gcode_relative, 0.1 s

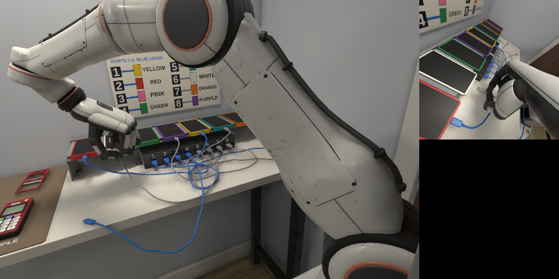R 596 287 72, 12 6 -99, 0 -100 -6, 0, tips 23 58 154, 27 76 157, 9 64 89, -15 61 80, -31 60 72. Base. Camera -71 268 343, 87 -34 -36, -39 -92 -7

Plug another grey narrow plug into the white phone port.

G91 G1 X3.5 Y-0.5 Z0.4 A-0.2 B0.0 C-0.5 S0.0
